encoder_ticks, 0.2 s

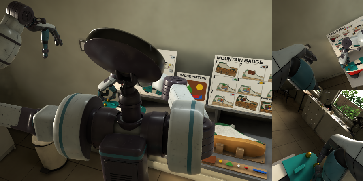R joints 83 -11 -82 48 101 -65 -57, 664 374 217, 0 0 -100, -31 95 0, 1, tips 25 42 133, 27 71 135, 9 54 88. L joints -3 90 57 114 93 -96 24, 454 521 681, 0 0 -100, -100 0 0, 119, tips 21 14 152, 30 -130 154, 6 -130 154. Torso joints 558. Base. Camera -634 -244 1216, 79 26 -56, 24 -96 -10
2996,1922,1117,2592,3202,1303,1396,1,25,42,133,27,71,135,9,54,88,2010,3068,2692,3349,3104,951,2324,119,21,14,152,30,-130,154,6,-130,154,558,0,0,2048

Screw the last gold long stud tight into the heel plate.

2996,1922,1117,2593,3202,1304,1396,6,21,39,133,31,74,135,9,54,88,2010,3068,2692,3349,3104,951,2324,119,21,14,152,30,-130,154,6,-130,154,558,0,0,2048
